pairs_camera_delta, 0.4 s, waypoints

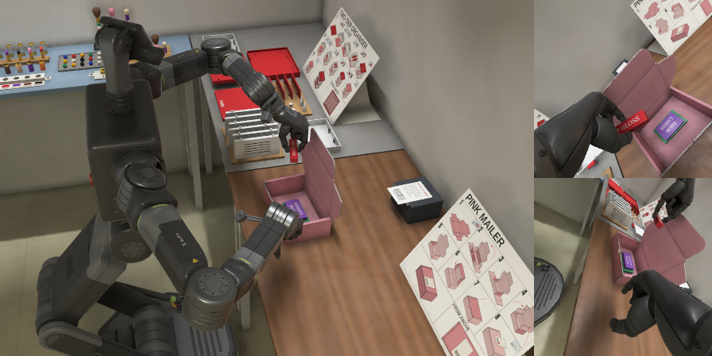R 35 178 1609, -1 76 65, 20 -63 75, 34, tips 15 13 124, 15 81 126, 6 44 74, -10 41 66, -22 39 60. L 79 -87 1764, -1 76 65, -100 1 -3, 9, tips 15 -30 124, 15 -61 125, 6 -45 63, -10 -43 56, -22 -42 51. Base. Camera 2088, 1 -76 -65

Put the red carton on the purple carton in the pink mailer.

R: position x=+0 y=+0 z=+0 grip=-1 thumb thumb_x=+0 thumb_y=+0 thumb_z=+0 index index_x=+0 index_y=+0 index_z=+0 middle middle_x=+0 middle_y=+0 middle_z=+0 ring ring_x=+0 ring_y=-1 ring_z=-1 little little_x=+1 little_y=+0 little_z=+0 | L: position x=+8 y=+90 z=+22 rotation rx=-0.1 ry=-7.4 rz=-6.9 grip=-9 thumb thumb_x=+2 thumb_y=-12 thumb_z=-3 index index_x=+2 index_y=+11 index_z=-3 middle middle_x=+0 middle_y=+0 middle_z=+0 ring ring_x=+0 ring_y=+0 ring_z=+0 little little_x=+0 little_y=+0 little_z=+0 | base forward=+0 left=+0 turn_left=+0.0
